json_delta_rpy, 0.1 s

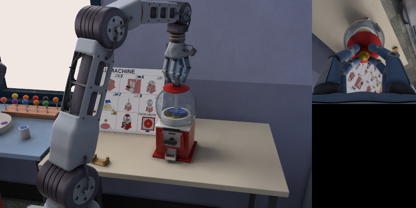R 820 -228 322, 0 0 -100, -82 57 0, 18, tips 18 -17 146, 18 17 147, -18 17 146, -18 -17 147. Base. Camera -308 -373 728, 89 18 -41, 19 -98 -1

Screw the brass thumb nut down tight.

{"arm": {"position": {"x": 0.0, "y": 0.0, "z": 0.5}, "rotation": {"roll": 0.0, "pitch": 0.0, "yaw": -0.4}, "grip": 0.11, "thumb": {"thumb_x": 0.0, "thumb_y": 2.4, "thumb_z": 0.0}, "index": {"index_x": 0.0, "index_y": -2.6, "index_z": 0.2}, "middle": {"middle_x": 0.0, "middle_y": -2.4, "middle_z": 0.0}, "ring": {"ring_x": 0.0, "ring_y": 2.7, "ring_z": 0.1}}}
